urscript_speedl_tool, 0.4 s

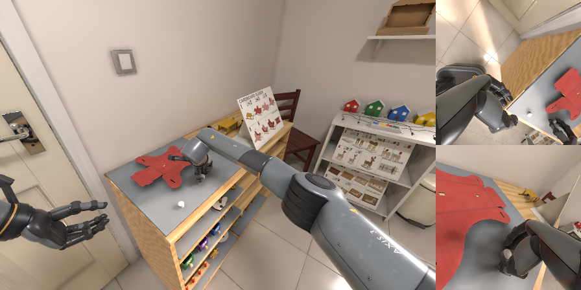R -71 493 554, -1 100 0, 22 0 98, 35, tips 17 21 124, 26 73 124, 6 73 124, -13 40 67. L -307 381 279, 73 27 63, 20 -96 18, 29, tips 16 -24 124, 26 -70 125, 6 -69 125, -13 -40 67. Base. Head 4 32. Camera 518, 0 52 85, 100 0 0

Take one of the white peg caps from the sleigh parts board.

speedl(in_tool([-0.002, 0.000, -0.011, 0.00, 0.00, 0.00]), a=5) # right
rq_move(201) # right
set_thumb([-0.002, 0.016, -0.001]) # right
set_index([0.000, -0.012, -0.001]) # right
set_middle([0.000, -0.016, -0.002]) # right
set_ring([0.000, 0.000, 0.000]) # right
speedl(in_tool([0.000, 0.000, 0.000, 0.00, 0.00, 0.00]), a=5) # left
rq_move(177) # left
set_thumb([0.000, 0.000, 0.000]) # left
set_index([0.000, 0.000, 0.000]) # left
set_middle([0.000, 0.000, 0.000]) # left
set_ring([0.000, 0.000, 0.000]) # left
set_base([0.000, 0.000, 0.000])
set_head([0.00, 0.00])
